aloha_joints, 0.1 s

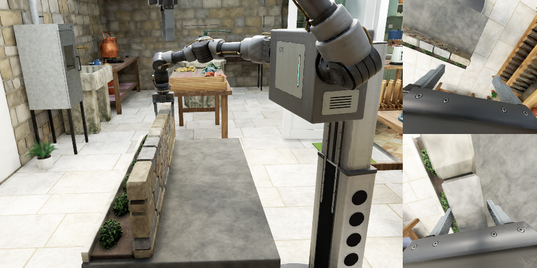R joints 92 54 -121 41 -71 21 1, 516 -676 236, -1 -2 -100, -98 18 1, 76. L joints 146 -4 -142 62 -84 73 131, 544 140 671, 0 0 -100, 0 100 0, 110. Torso joints 816. Base. Camera 625 1062 702, -16 -93 -32, -98 18 -3
[2.553, -0.075, -2.479, 1.084, -1.460, 1.272, 2.293, 1.00, 1.611, 0.939, -2.113, 0.720, -1.241, 0.369, 0.023, 0.69, 0.816, 0.000, 0.000, 0.000]

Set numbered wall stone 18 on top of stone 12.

[2.554, -0.071, -2.472, 1.088, -1.462, 1.267, 2.295, 1.00, 1.705, 0.974, -2.095, 0.798, -1.321, 0.317, 0.044, 0.69, 0.816, 0.000, 0.000, 0.000]
